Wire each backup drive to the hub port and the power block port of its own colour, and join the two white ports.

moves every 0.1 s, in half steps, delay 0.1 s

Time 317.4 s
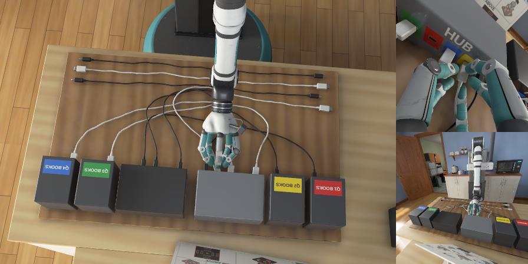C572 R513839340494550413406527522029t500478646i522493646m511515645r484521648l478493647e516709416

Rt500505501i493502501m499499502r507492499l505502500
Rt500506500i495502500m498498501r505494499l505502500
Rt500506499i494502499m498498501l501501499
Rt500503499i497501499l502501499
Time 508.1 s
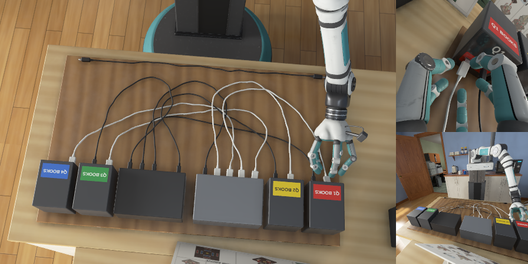C572 R594838334493549413406527522052t500466647i532489647m520528646r480527646l468489647e563723434

hold
R498500500t500504500i496501500m498497500r502498500l504501500
R498502498t500507500i493503500m496495500r504495500l507502500
R497504497t500505500m494492500r506492500l505502500
R497506497t500505500i494502500m497496500r503496500l505502500
R498508492t500505500i495502500m497496500r503496500l505502500
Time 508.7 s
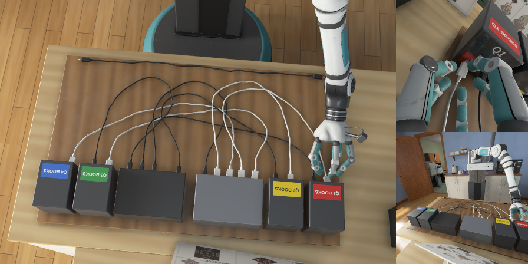C572 R594838333493549413406527522039t500472647i527492647m516522647r484522647l473491647e563724433

R497510486t500502499i496501499m498498499r502498499l504501499
R495510487t500505498i492503497m495493497r505493497l508503497
R496508491t500501500i499500500m499498500r501498500l502501500
R497504495t500503500i496501499m498497499r502497499l504501499
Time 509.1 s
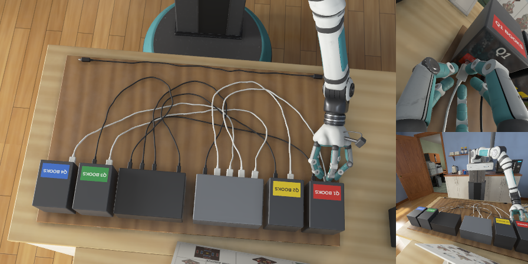C572 R594840330493549413406527522028t500477645i520494646m512517645r487518645l479493645e562727433

Rt500505498i493502497m496495497r504495497l507502497
Rt500499500i501500500m500501500r500501500l500499500
Rt500498501i504499502m502503502r498503502l496499502
hold
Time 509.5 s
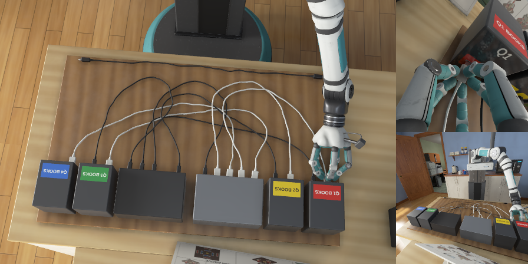C572 R593841330493549413406527522023t500479645i518494645m511515644r489516644l482494645e562728433

Ri503499501
Rt500501500i499500500m500501501r500500501l501500500
Rt500504500i495501500m498498501r503496500l505502500
Rt500508500m497497500
Rt500504500i495502500m497496500r503495500l505502500
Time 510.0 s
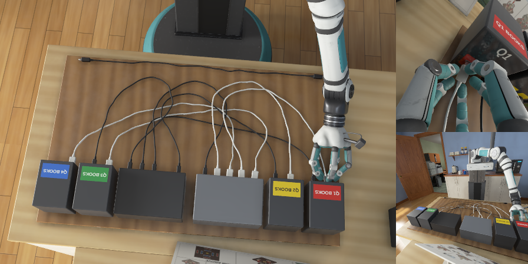C572 R593840330493549413406527522025t500480646i519494647m512516647r488517647l481494647e562728433

Rt500505500i495502500m497496500r503495500l501500500
Rt500504500i495502500m497496500r500500499
Rt500503498i495502497m497496497r504495496l507502496
Rt500508495i488504492m492489492r509487491l516505491
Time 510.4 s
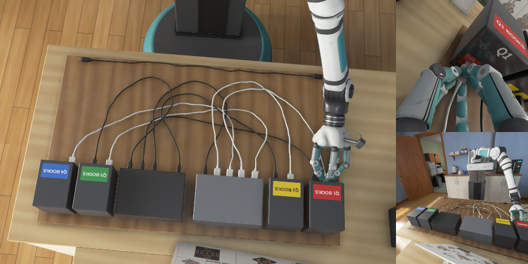C572 R593841330493549413406527522018t500484647i514495647m510513647r489515648l482494647e562728433

Rt500511493i486504490m490486489r511484489l519506489
Rt500508496i490503494m493490493r508489493l514505493
Rt500504498i497501499m496495497r504494497l507503497
R498500500502500500500
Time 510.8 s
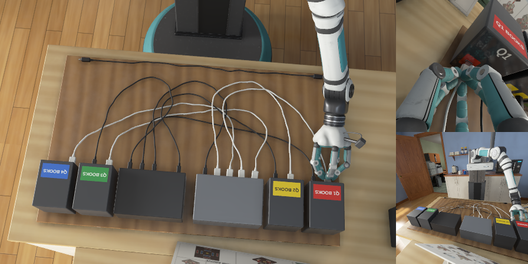C572 R594840330494549413406527522014t500485646i509497643m509511645r491512646l486495646e562728433

R498498500
R498496498
R500494498
R500490500
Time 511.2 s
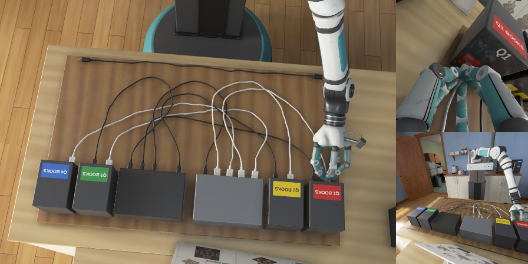C572 R594840330494550414406527522014t500485646i509497643m509512646r491513646l485495646e562727433

R500486500
R500486498
R499486496
R499488496
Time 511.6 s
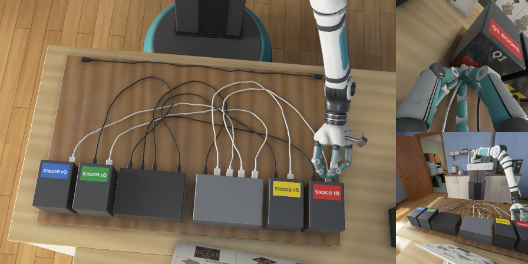C572 R594838331494550414406527522013t500486645i508497643m508511646r491512646l485495646e562725433

R499490494
R499494494t500504498i498501499m496495496r505494496l508503496
Rt500505498i497501498m495494496r506493495l509503495
Rt500506497i496501497m495493495r507492494l510503494
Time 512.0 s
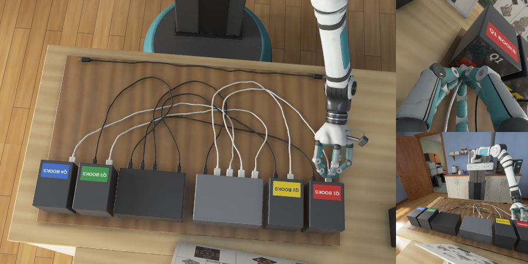C572 R594837331494550414406527523011t500487645i508497643m508510645r491512645l486496646e562723433

Rt500506497i495502497m494492495r507491494l511504494
Rt500507496i494502496m493491494r508490493l512504493
Rt500508496m493491493r508489493l513504493
Rt500508495i493502495m492490492r509488492l514505492
R496498493t500509495i492503495m491489492r509487491l515505491
R498498490t500510494i491503494m491488491r510486490l516505490
R497496488t500511494i491503494m490487490r511485489l517506489
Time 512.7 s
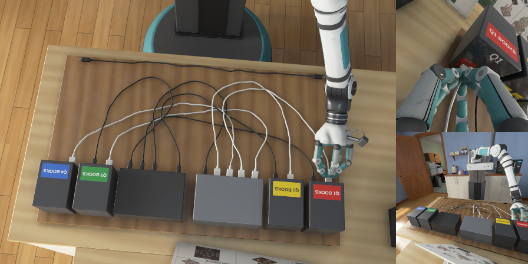C572 R594837331494551414406527523010t500488645i506498641m508509644r492511645l487496645e562723433

R497496486t500511493i490503493m490487489l518506488
R496496482t500512492i489504492m489486488r512484487l519507487
R496498482t500513492i489504492m488485487r513483486l521507486
R497496484i488504492m488484487r513482486
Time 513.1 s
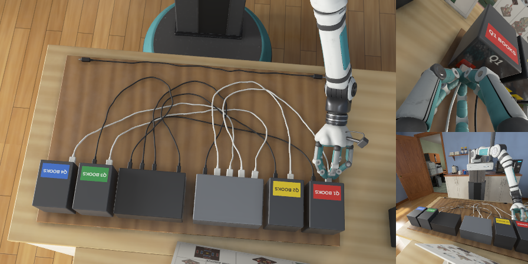C572 R594837330494551414406527523009t500488645i505498641m508509644r492511645l487496645e561724432

Rt500514492i488504491m487483486r514481485l522507485
Rt500515491i487504490m486482485r514480484l523508484
Rt500515490i486504489m486481484r515479483l524508483
Rt500516490i485505488m485481483r516478482l526508482
Rt500516490
R497496488t500509494i493502494m490487489r511485488l518506488
R498498492t500497499i508497502m499500498r501498497l502501497
R499498494t500488502i519494506m506510502r494508501l490497501
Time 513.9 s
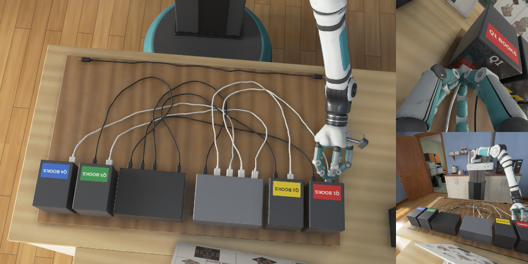C572 R594837329494551414406527523009t500489645i504499640m508509644r492511645l487496645e561724432

R498498498t500487502i519494506m507512502r493509501l488496501
R498500502m506509502r493510502l488496502
R500502508m503504501r495507502l491496502
R499500515t500499500r499502501l498499501
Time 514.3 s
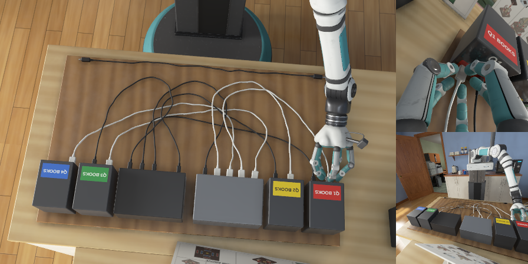C572 R594836329493550414406527523032t500476646i521493646m514519646r486519646l477493646e561724432

R500496518l501500500
R501492522r501499500
R502488526r501499500
R500482529
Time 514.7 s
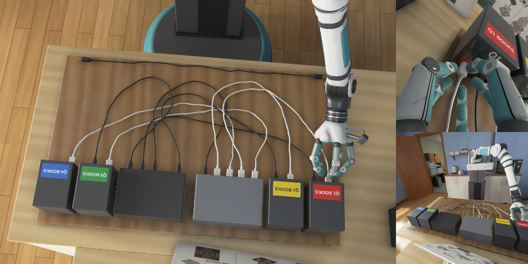C572 R594836332494550414406527522035t500475646i523492646m514520646r485521647l475492647e563721433

R500476529
R498472527
R493470526
R480472523
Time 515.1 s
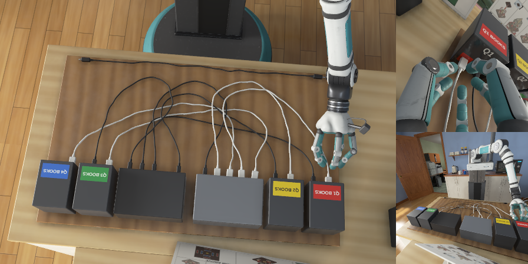C572 R594831338494550414406527522034t500475646i523492646m514520646r485520647l476492646e564714435

R465476518
R444482514502500500500
R425488512
R408492509502500500500
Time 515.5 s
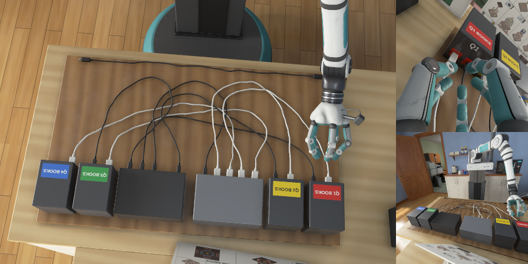C572 R589826342494550414406527522034t500475646i523492646m514520646r485520647l476492646e562705435

R401494507504500499500
R399496505504502499500
R397498506504502501500
R397500506504500501500
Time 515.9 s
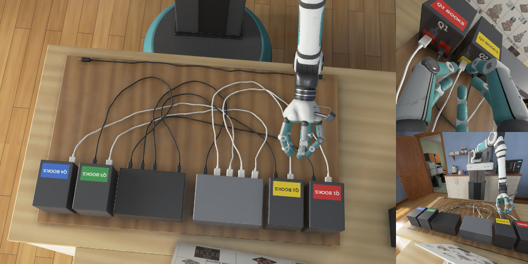C572 R567824344494552415407527523034t500475646i523492646m514520646r485520647l476492646e552697430

R400500503504500499500
R410506501
R422508498502500500500
R434512498
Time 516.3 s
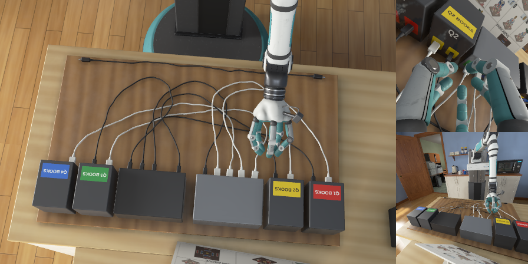C572 R549824344494555417407526524034t500475646i523492646m514520646r485520647l476492646e539694426

R446512495
R458512497
R471510496
R484506499
